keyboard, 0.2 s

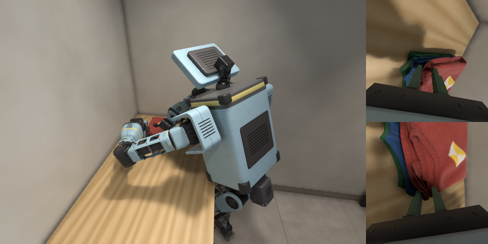R -98 802 1102, 0 77 64, 8 -64 77, 25. L -254 805 1120, 12 77 62, 8 -63 77, 25. Base. Camera 1650, 0 54 84, 100 -1 0

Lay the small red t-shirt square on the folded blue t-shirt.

R> a3 r4 s18 k3 L> a3 r4 s19 k3
